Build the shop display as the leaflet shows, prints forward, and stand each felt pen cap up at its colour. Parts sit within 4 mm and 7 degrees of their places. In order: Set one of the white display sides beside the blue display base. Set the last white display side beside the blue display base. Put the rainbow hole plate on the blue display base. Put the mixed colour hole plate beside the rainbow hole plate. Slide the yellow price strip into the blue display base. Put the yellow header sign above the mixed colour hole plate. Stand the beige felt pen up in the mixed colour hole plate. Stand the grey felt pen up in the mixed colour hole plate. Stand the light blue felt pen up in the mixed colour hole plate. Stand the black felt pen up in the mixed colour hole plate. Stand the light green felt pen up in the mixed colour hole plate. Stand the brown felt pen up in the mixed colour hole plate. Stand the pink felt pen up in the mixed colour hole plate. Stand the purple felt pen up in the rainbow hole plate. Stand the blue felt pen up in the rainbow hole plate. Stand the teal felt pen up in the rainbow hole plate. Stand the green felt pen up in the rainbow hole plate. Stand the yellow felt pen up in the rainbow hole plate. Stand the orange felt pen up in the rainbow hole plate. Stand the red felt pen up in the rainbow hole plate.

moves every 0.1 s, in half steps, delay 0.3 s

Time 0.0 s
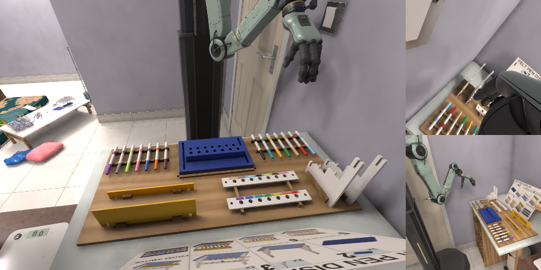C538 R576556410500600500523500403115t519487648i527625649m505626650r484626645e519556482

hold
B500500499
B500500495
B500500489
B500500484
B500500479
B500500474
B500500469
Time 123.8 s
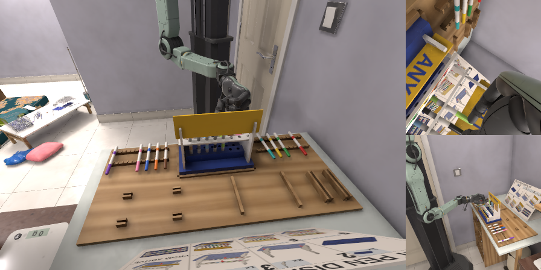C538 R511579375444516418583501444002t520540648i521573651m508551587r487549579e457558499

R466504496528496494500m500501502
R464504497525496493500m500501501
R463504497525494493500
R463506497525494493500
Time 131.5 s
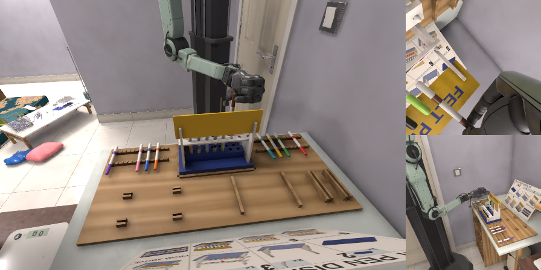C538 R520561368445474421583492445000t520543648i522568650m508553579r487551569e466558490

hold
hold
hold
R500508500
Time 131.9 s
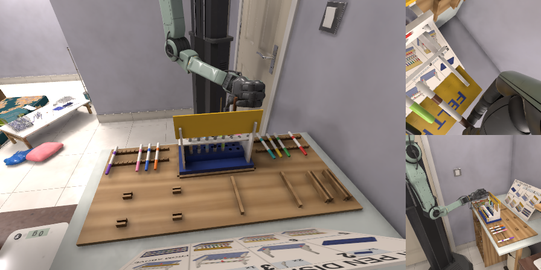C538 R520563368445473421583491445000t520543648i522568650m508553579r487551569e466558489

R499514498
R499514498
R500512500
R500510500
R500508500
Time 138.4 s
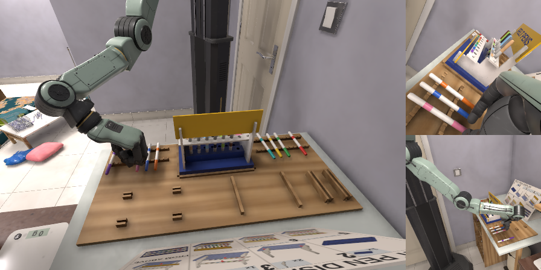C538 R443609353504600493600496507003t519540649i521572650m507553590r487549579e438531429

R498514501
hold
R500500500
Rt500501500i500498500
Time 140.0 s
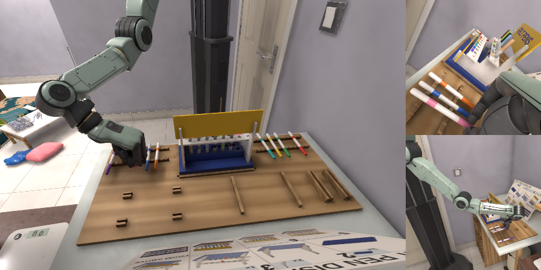C538 R444603353503599490600497505000t519544649i522568650m508553583r487549574e440534431

R526454512486508503500m500500497
R527452515485508506500
R531448518483510506500m500501498r500501499
R533446519481512505500
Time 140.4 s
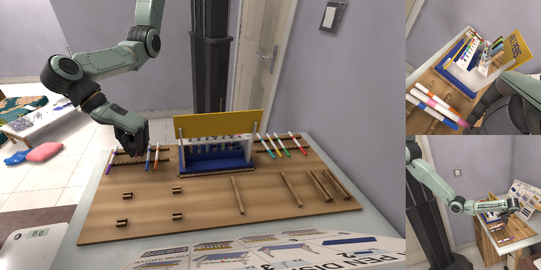C538 R448594354500598481600501500000t519544649i522568650m508553580r487550571e444542441

R538444522479512506500
R543440524477514507500
R552440525473516508500
R565446524471516509500
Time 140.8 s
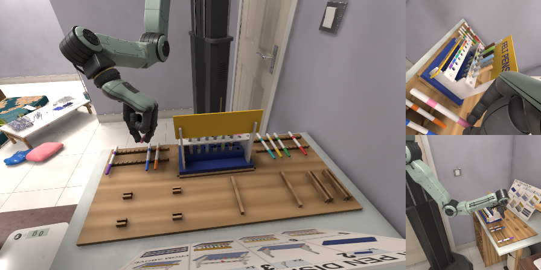C538 R455582358492594467599505492000t519544649i522568650m508554578r487551570e450549453

R575456523469518510500
R582466518468518512500
R585476515466516513500
R582482513466514511500
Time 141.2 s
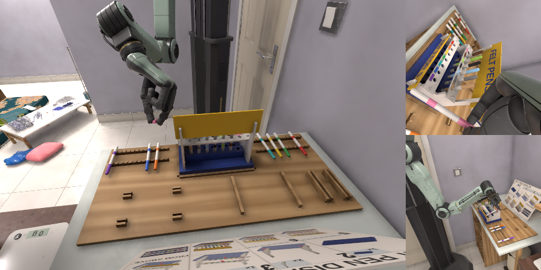C538 R468569362480584450597509477000t519544649i522568650m508554578r487551570e458555469

R580486514467512508500
R580490514467508508500
R580494514465508509500
R577494516464506507500
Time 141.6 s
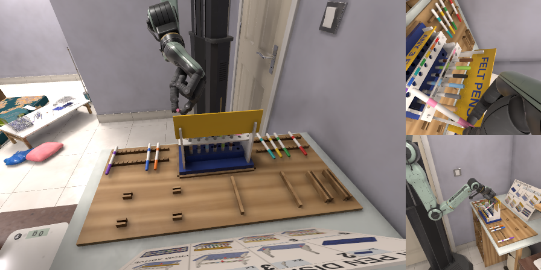C538 R485564364467568435593510463000t519544649i522568650m508554578r487551570e463558485

R573494517466504507500
R568496515468502506500
R563498514468500506500
R558498512470498505500
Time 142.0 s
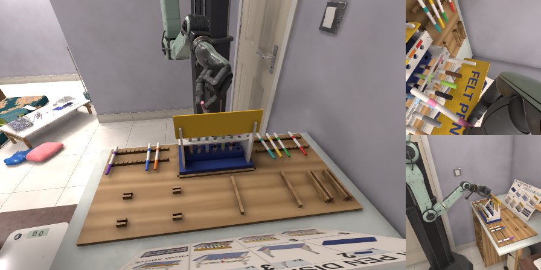C538 R501562367459548422590505456000t519544649i522568650m508554578r487551570e461558495

R554498512472498504500
R546498508472498504500
R543496505472496504500
R537496501472498506500
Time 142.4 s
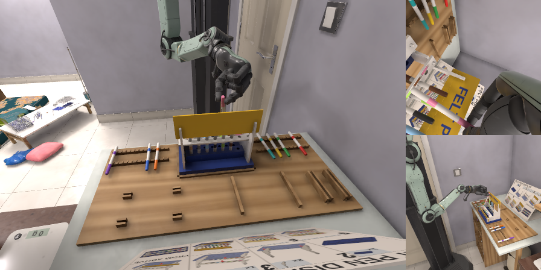C538 R514560370457527414589499455000t519544649i522568650m508554578r487551570e459558497

R529496497473500508500
R524502495475500507500
R519508493477498507500
R515514494482498505500
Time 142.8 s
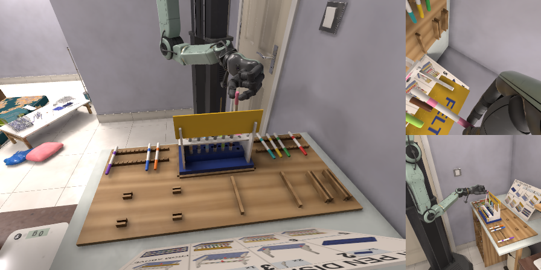C538 R522558370457507410590494457000t519544649i522568650m508554578r487551570e460558496

R507524497491498504500
R504522499494498502500
hold
R500502500
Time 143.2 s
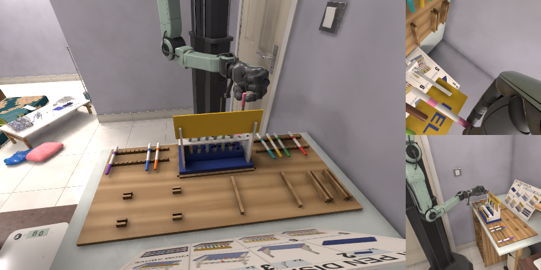C538 R526561369458494409591491459000t519544649i522568650m508554578r487551570e461558494

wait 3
R500502500
R500504500501502502500
R500508500
R500510500
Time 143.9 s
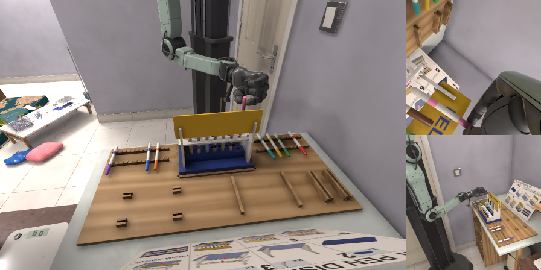C538 R526562369459493409591491459000t519544649i522568650m508554578r487551570e461558494

R498510501
R498510501
R500510500
R500510500
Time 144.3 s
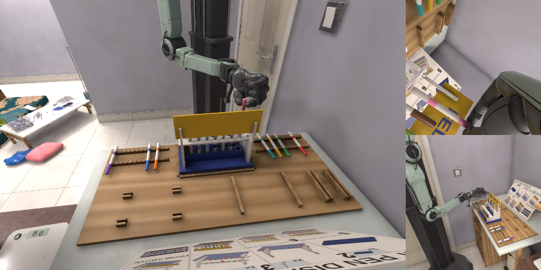C538 R526564369458493410591492458000t519544649i522568650m508554578r487551570e462558494

hold
hold
hold
R500526500
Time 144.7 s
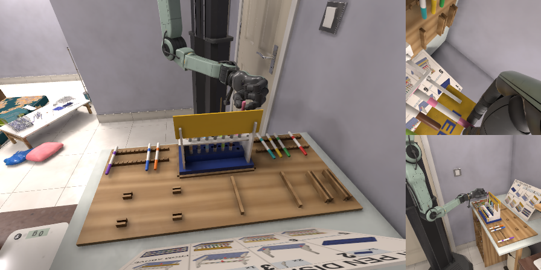C538 R526566369458493410591492458000t519544649i522568650m508554578r487551570e462558494

R501554502
R503556501
R502546499t501505499i501495499
R499534498t500502500i500498500
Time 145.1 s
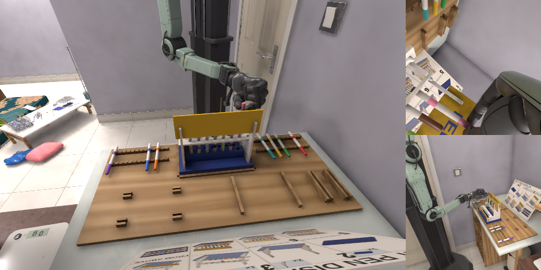C538 R526572369458493410591492458000t519544649i522568650m508554578r487551570e462558493

R500524500t500499500i500501500
hold
Rt500499499i500501499
R498500501t500499500i500501500
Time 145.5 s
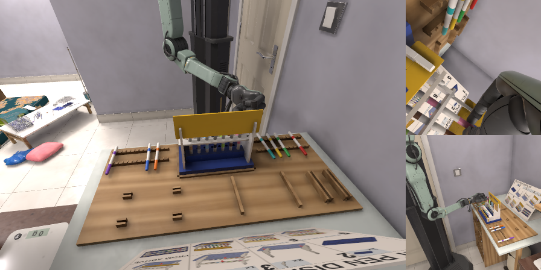C538 R526580369458492410591492458000t519543649i521569651m508554578r487551570e464558491

Rt500498500i499503500
Rt500498500
R500500500i500502500m500500502r500499503
Rr500499506
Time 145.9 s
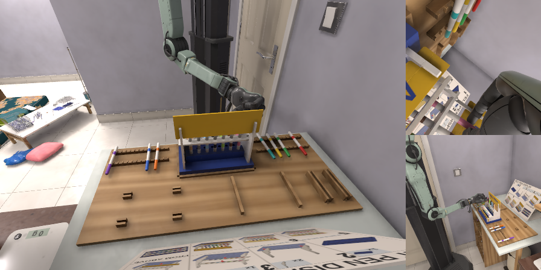C538 R526581369458493410591492458001t519541649i522570650m508554578r487551570e464558492

R506494515502500499500m500497506r500499507
R508488533504502499500m500499504r500499506
R497488537511504500500r500499504
R481490529517506500500m500500503
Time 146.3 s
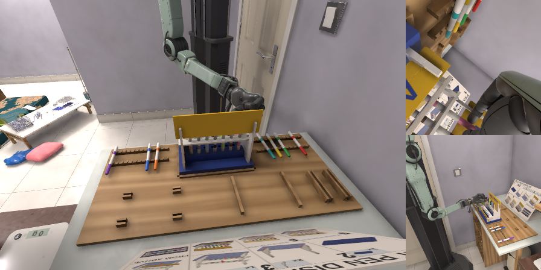C538 R527580370458493410591492458004t519540648i521573651m508553580r487549575e463558492

R468494517523506498500m500500503
R459496505525506499500r500500501
R455498500527506498500m500500503
R456496498526506496500
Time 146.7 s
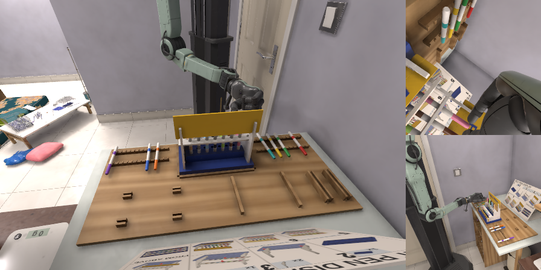C538 R524579376455502411589496455003t519540648i521573651m508552584r487548579e458558497

R455496494526506496500m499500503
R451496491527506498500
R449498490529504497500
R446500488529502497500
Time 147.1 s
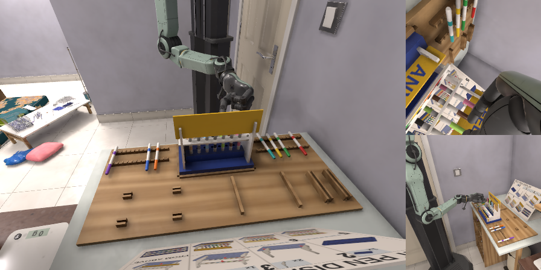C538 R513579376451523416587505451003t519540648i521573651m508552588r487548580e455558501

R443500490529502497500
R439500491528502496500
R434500491530500495500
R428502491530498495500
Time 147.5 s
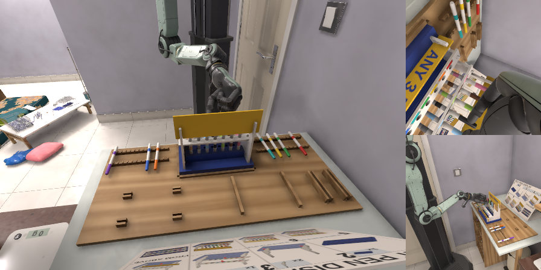C538 R502579374450539423586513451003t519540648i521573651m507552589r487548580e456558502

R425504490529496493500
R424506486529496493500
R425508484529494493500
R424512480529492491500
